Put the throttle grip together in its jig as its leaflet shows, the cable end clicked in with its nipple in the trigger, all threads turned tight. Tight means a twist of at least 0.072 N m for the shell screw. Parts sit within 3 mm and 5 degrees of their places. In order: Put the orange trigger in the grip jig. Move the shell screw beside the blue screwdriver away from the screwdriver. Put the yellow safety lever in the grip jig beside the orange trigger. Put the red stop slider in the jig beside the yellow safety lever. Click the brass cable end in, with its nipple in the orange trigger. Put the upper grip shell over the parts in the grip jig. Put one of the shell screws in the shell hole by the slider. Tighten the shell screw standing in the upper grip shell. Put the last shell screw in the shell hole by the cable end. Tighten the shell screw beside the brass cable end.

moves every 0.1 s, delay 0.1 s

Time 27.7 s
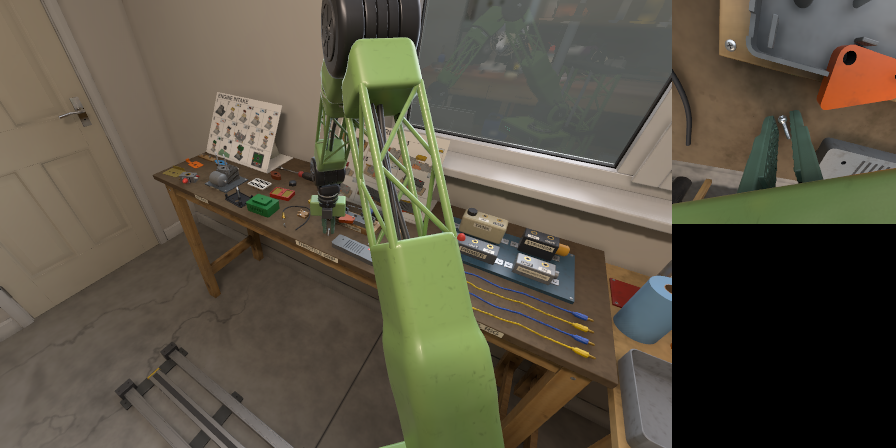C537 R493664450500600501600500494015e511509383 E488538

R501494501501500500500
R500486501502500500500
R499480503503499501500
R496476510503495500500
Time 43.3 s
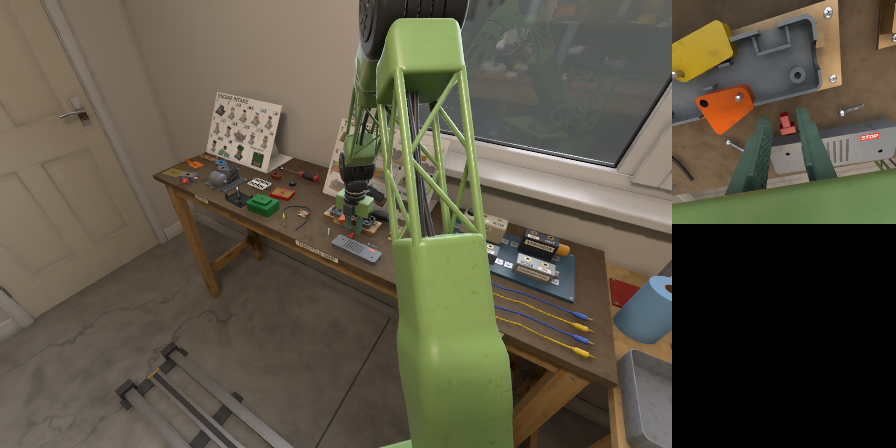C537 R514658445500600500584500446028e524502377 E488538

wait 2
R500505500
R500509500500499500500
R499512500
R499510499500499500500
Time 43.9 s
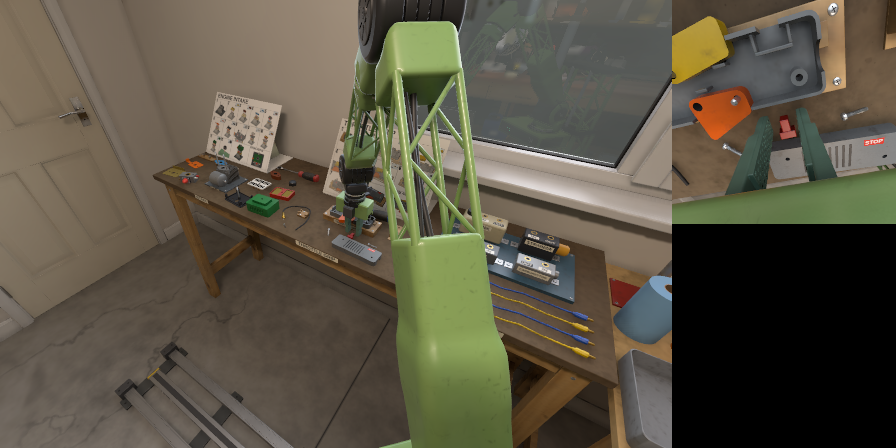C537 R514662445500600500585500447028e524504380 E488538

R499506499
R500502500
hold
R500500500500500500477
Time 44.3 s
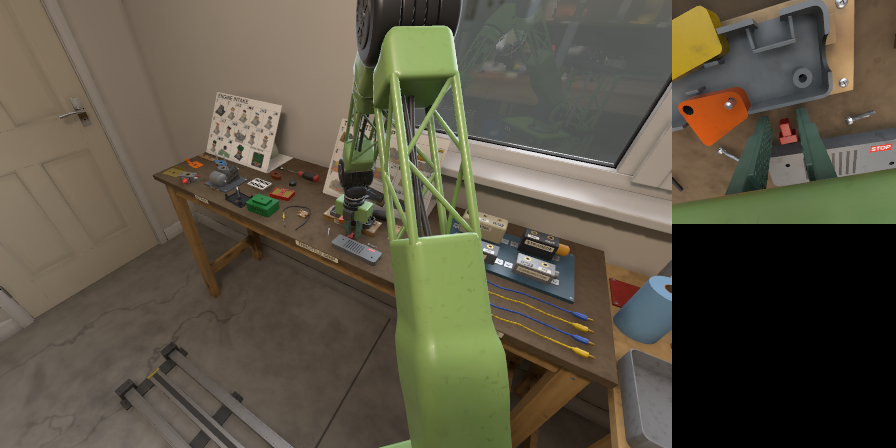C537 R514663445500600500585500448028e523504380 E488538

R500500500
hold
hold
hold
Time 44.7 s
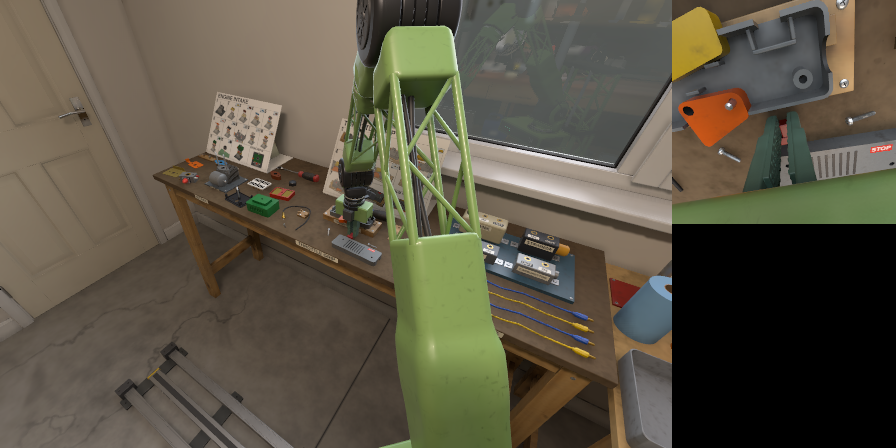C537 R514663445500600500585500448009e523504381 E488538

hold
R500500500500500500497
R500500500500500500497
R500498500500500500497
R500495500501500500497
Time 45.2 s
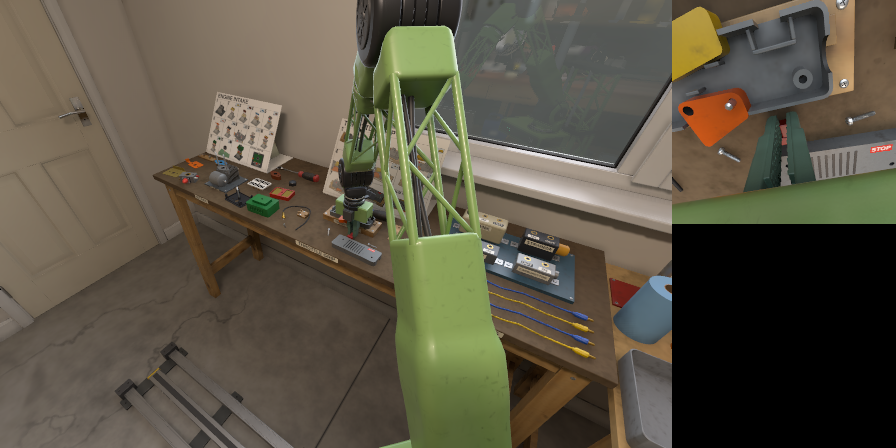C537 R514663445500600500585500448008e523504380 E488538

R500490501502500500497
R501484502502500500497
R504477506503500501497
R509471512503500501497
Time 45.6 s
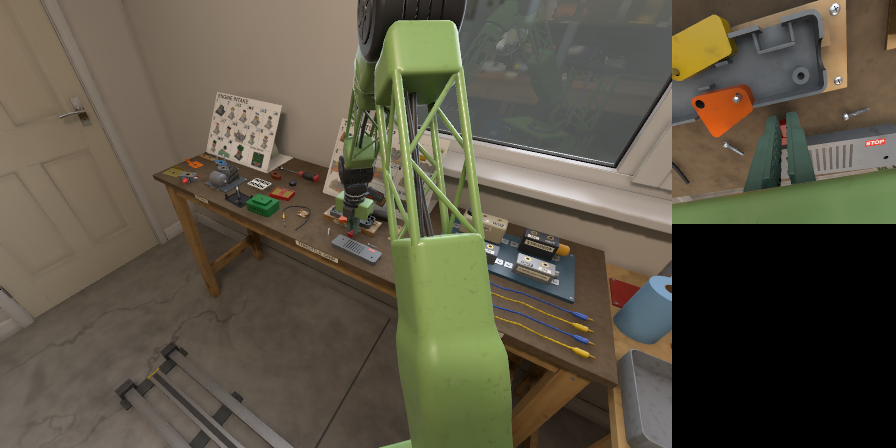C537 R514658446500600503585501448008e525500376 E488538

R515470519503501500497
R519473525502501500497
R522486528500501500500
R524506529497501500497
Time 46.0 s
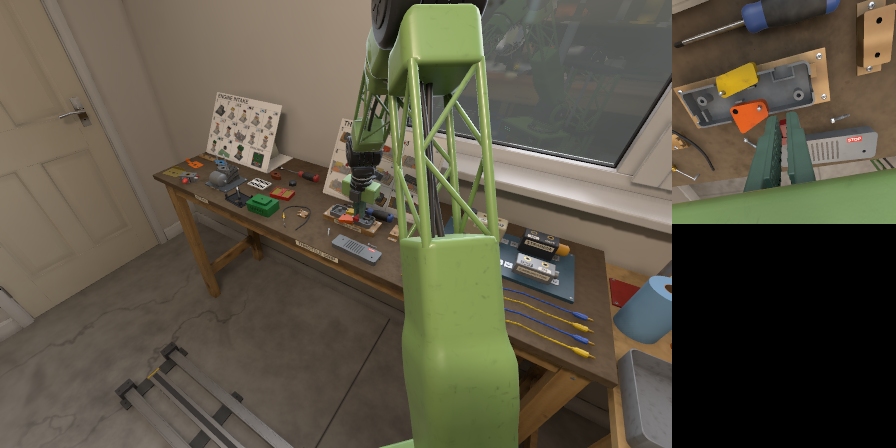C537 R521646455500600506585504447008e530498374 E488538

R520518524495500500500
R514517517496500500497
R507510509498500499497
R503505504500500499497
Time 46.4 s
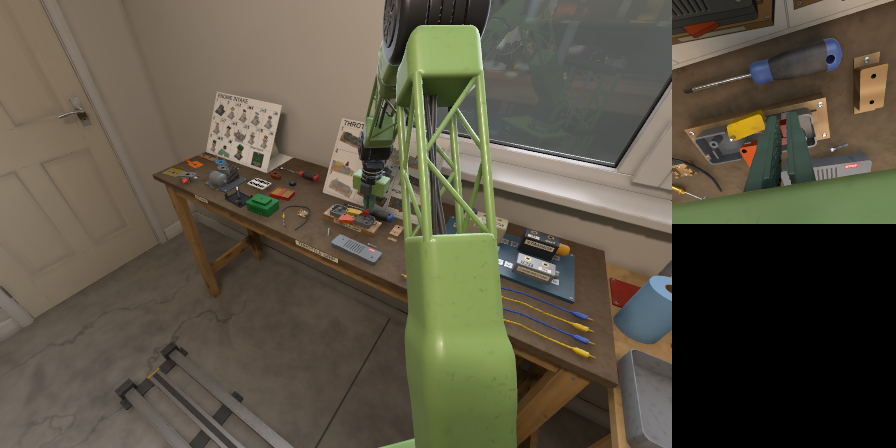C537 R528651463500600500584500446008e534506383 E488538

R501502501500500500497
R500499499500500500497
R500500500500500500497
R500500499500500500497
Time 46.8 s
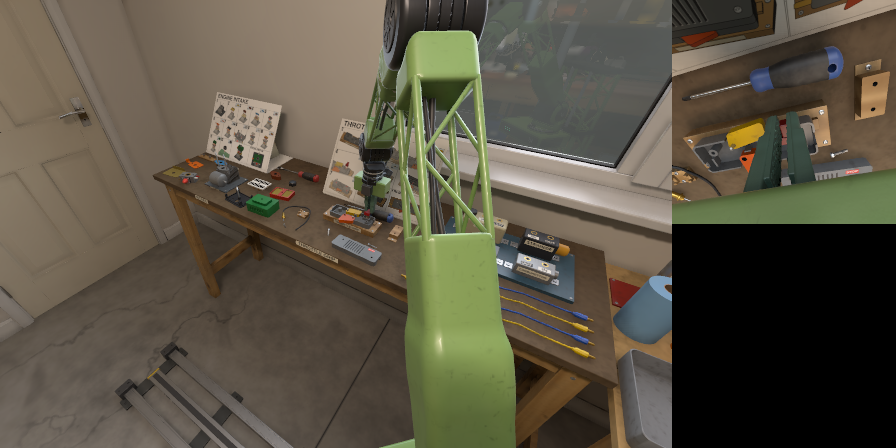C537 R529653464500600500584500446008e534506384 E488538

R500501498500501500497
R500502499500501500497
R499503499500500500497
R500503500500500500497
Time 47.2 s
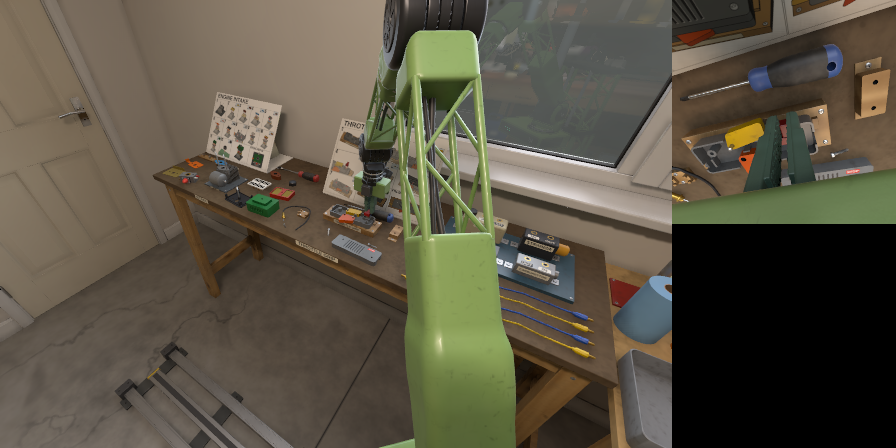C537 R529653463500600500584500446008e534506384 E488538

R501503501
R501503501500500500497
R500504501500500500497
R500505500500500500497
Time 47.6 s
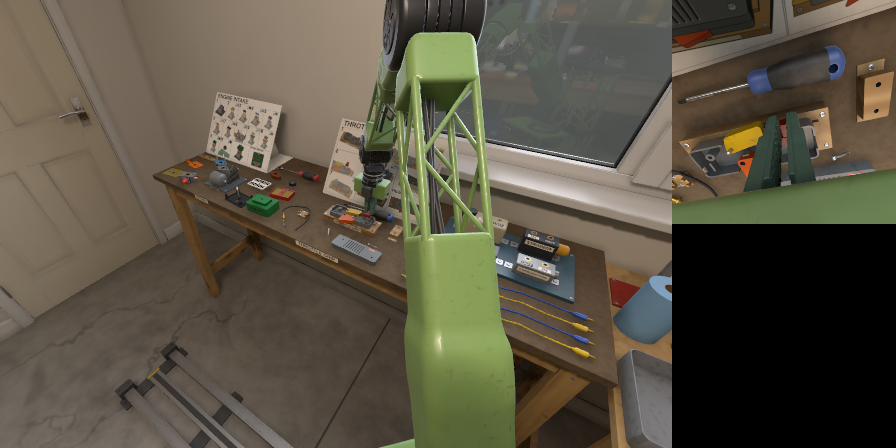C537 R529654464500600500584500446008e534507385 E488538

R500506500500500500497
R500506499500500500497
R500505499500500500497
R500503500500500500497
